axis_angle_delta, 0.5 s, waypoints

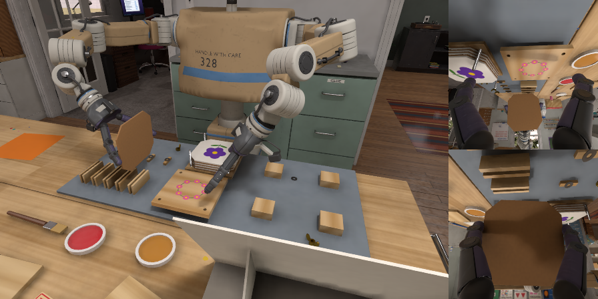R 527 -121 126, 1 72 -69, -100 7 6, 126, tips 0 -77 145, 0 76 145. L 533 120 105, -1 -57 -82, 100 0 -1, 126, tips 0 90 136, 0 -89 137. Base. Camera 1062 298 482, -83 -26 -50, -30 95 0

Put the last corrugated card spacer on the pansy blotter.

right position: -7.4 1.2 3.4; rotation: -0.02 0.73 -0.69 37.2; gripper: 12.2; thumb: 0.0 0.9 0.3; index: 0.0 -1.2 0.4
left position: 3.1 1.0 -2.1; rotation: -0.44 -0.80 0.41 0.6; thumb: 0.0 -0.1 0.0; index: 0.0 0.0 0.0
base: 0.0 0.0 0.0
